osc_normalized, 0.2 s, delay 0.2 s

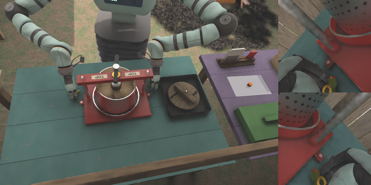R 504 -185 12, 0 1 -100, 96 29 1, 23, tips 13 22 104, 18 57 105, 4 57 105. L 412 183 13, 0 0 -100, -98 -19 0, 21, tips 13 -22 104, 17 -56 105, 3 -56 105. Base. Camera 931 62 775, -52 6 -85, -5 99 10

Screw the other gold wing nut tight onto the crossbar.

[0.000, 0.000, 0.000, 0.000, 0.000, 0.000, 0.74, 0.000, 0.013, 0.000, 0.000, -0.020, 0.000, 0.000, -0.016, 0.000, 0.000, 0.000, 0.000, 0.000, 0.000, 0.000, 0.73, 0.000, 0.000, 0.000, 0.000, 0.017, 0.000, -0.001, 0.001, -0.002, 0.000, 0.000, 0.000]
